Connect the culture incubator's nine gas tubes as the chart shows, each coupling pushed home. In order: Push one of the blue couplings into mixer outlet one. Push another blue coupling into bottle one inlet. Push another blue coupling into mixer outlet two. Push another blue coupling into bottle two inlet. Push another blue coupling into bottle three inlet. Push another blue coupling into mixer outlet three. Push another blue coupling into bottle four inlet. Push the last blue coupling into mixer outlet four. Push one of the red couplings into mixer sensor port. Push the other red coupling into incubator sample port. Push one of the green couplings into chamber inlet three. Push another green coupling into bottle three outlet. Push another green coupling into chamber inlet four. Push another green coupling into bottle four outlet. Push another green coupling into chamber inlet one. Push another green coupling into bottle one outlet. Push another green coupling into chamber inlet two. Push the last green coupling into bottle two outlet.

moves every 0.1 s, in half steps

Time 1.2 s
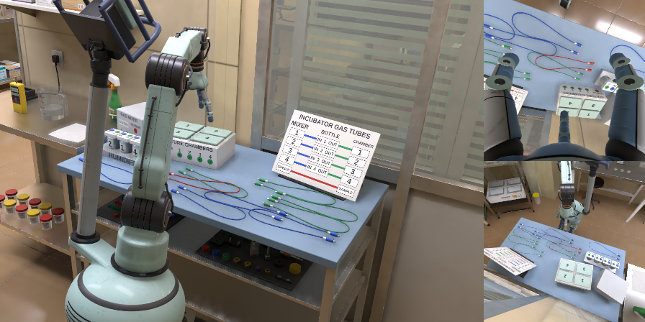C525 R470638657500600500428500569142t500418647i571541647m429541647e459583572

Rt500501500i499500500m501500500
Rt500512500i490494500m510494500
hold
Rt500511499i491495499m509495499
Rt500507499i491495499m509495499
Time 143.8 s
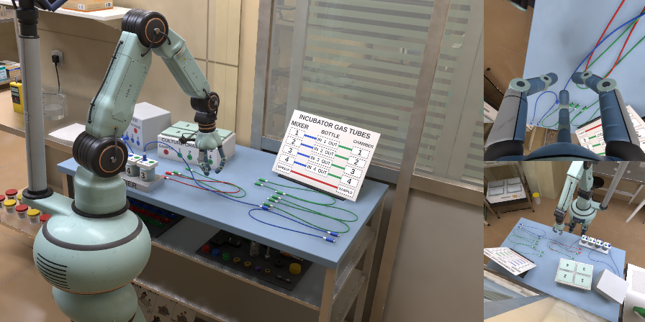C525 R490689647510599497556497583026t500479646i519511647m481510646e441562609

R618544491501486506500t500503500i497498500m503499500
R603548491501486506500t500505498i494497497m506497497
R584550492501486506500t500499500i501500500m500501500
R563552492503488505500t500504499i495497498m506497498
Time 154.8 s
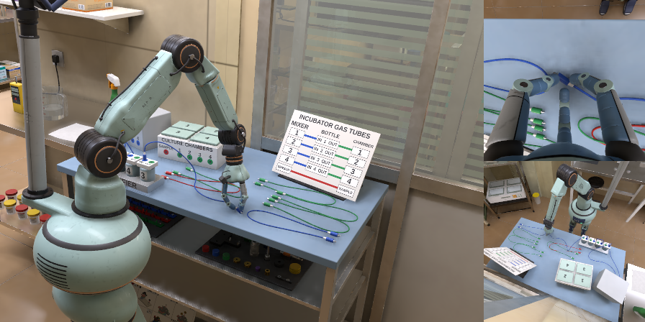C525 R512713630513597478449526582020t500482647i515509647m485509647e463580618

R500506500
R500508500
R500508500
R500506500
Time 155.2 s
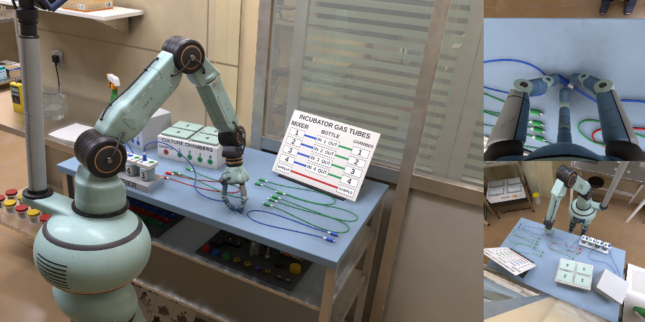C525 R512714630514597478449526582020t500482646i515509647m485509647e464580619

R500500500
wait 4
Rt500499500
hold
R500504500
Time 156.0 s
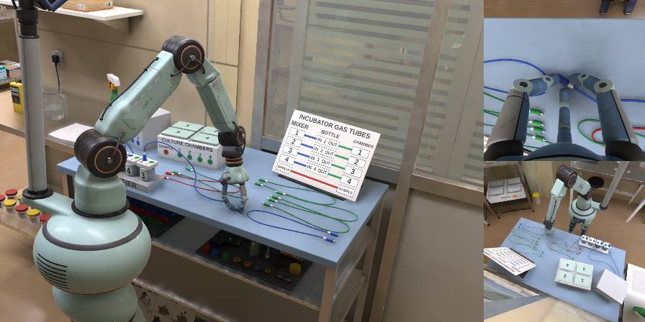C525 R512714630514597478449526582020t500482646i515509647m485509647e464580619

R500506500
R501506498
hold
R501506498
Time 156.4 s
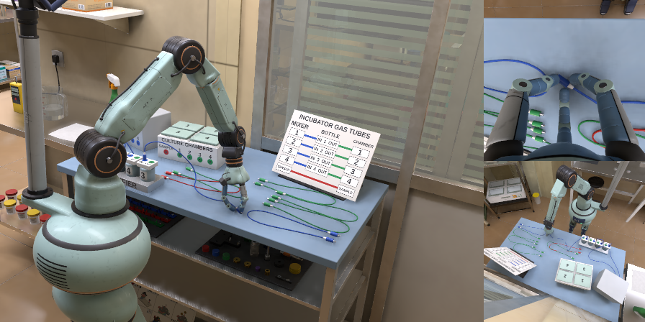C525 R512714630514597478449526582020t500482646i515509647m485509647e464581619

R503506497t500499501
Rt500499502
R503506497
hold
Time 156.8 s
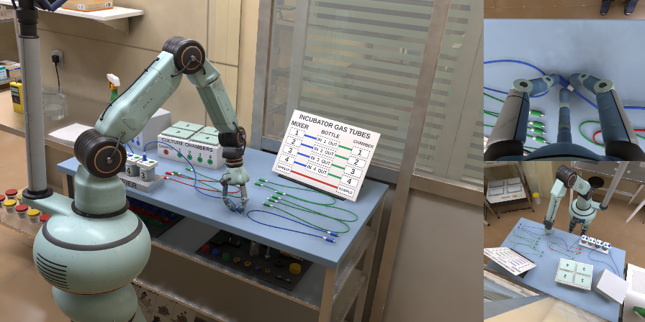C525 R512714629514597478449526582020t500482647i515509647m485509647e465581618

R501506498
hold
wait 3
Rt500501500
Rt500502500i498498500m502499500
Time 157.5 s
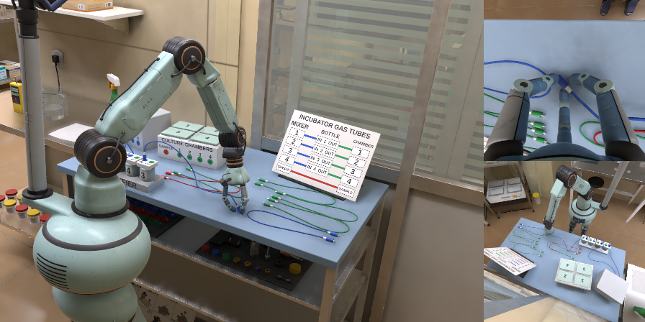C525 R513714629514597478449526582020t500481647i515509647m485509647e465581618

Rt500502499i495497500m504497500
Rm504497500
Ri495497500m505497500
Rt500501500i495497500m501500500
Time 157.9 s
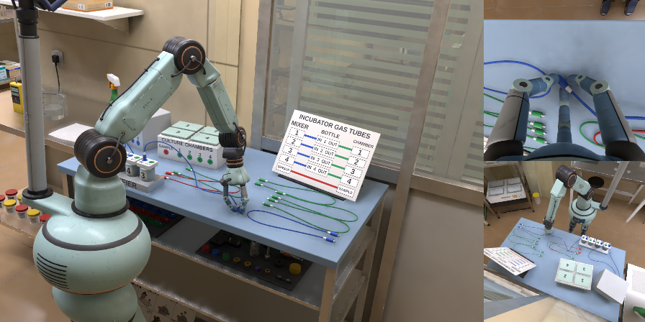C525 R513714629514597478449526582015t500481647i512507648m487507648e465581618

Rt500507497i492495495m508496495
hold
R500500500i493497495
R499490502i493496496m508495496
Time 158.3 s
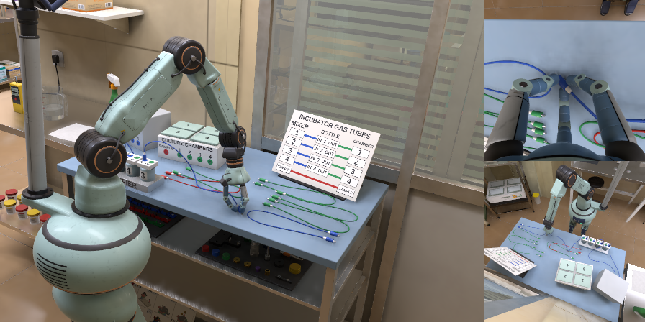C525 R513714629514597478449526582013t500483646i511506646m488507646e465581618

R499476502t500508497i491495495m509495495
R500464500i490495494m510494495
R501470498i488495493m511495494
R500488500t500507497i487494493m512494494
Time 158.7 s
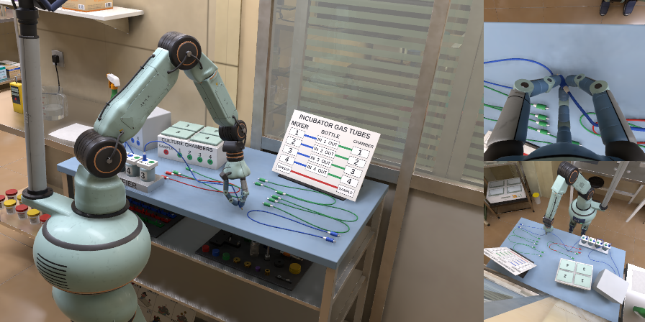C525 R512708629514597478449526582010t500485645i510505646m489505646e462577616

Ri487494492m513494493
Rt500508496i486494491m514494492
R500498500t500509496i484493491m515493492
R499492504498496499500t500510495i484493490m516493491
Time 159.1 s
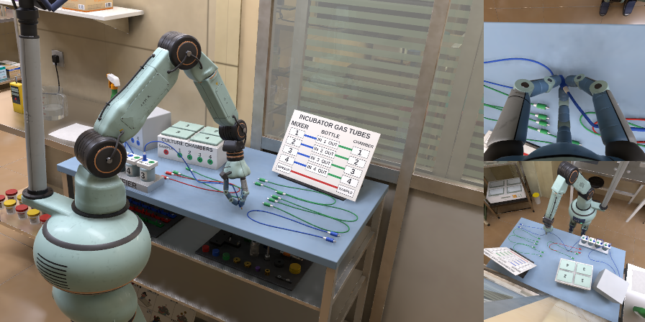C525 R513708629514597478448526582009t500486645i510505646m489505646e462577616

R498482512495490496500i483493490m517493490
R498470522489486494500t500511495i482492489m518492489
R496464530486482491500t500512494i481491488m519492488
R493458543483476489500i480491487m520491488
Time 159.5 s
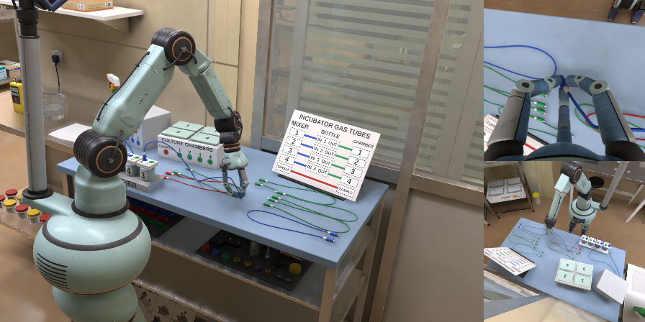C525 R512701634522594473441535573008t500486645i510505646m489505645e457575618

R491454555482470488500t500513493i479490486m521490487
R485456568480466486500i478490485m522490486
R481462580480466486500t500514492i477489484m523490485
R478468590482464488500t500515492i476489483m524489484
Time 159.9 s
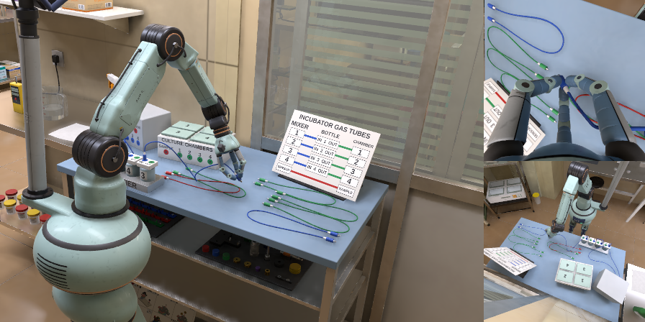C525 R509692650538586467430550550008t500487645i510505645m490505645e449573624

R474474592483464489500i475489482m525489483
R468476596485464490500t500516491i474488481
R462480593485464493500
R458480592487466494500
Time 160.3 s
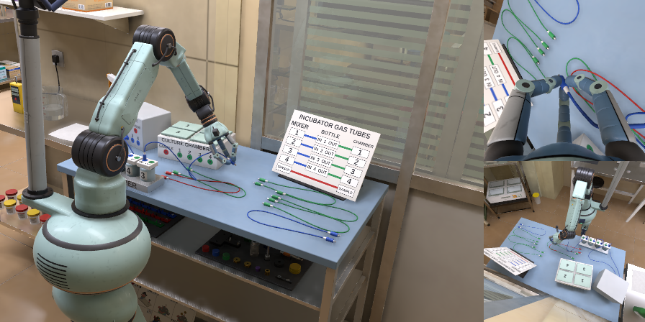C525 R502686670552580470423559523008t500487645i509505645m490506645e441576633

R454478591488468495500
R446480588488468495500
R441482581490470497500
R435482579491472498500
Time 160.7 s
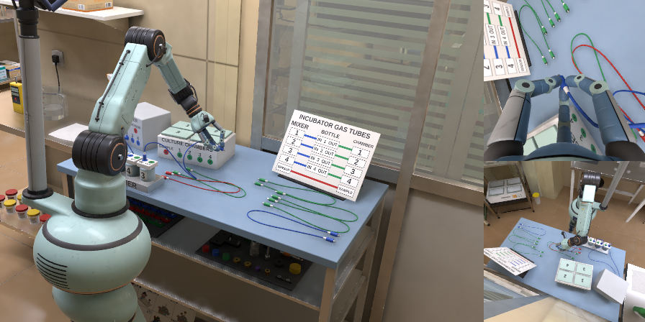C525 R490682689561576476422563500008t500487645i509505645m490506645e433579640

R431482575491474498500
R426484569494474498500i474489481m526489482
R422484563494476498500
R418484559494476498500
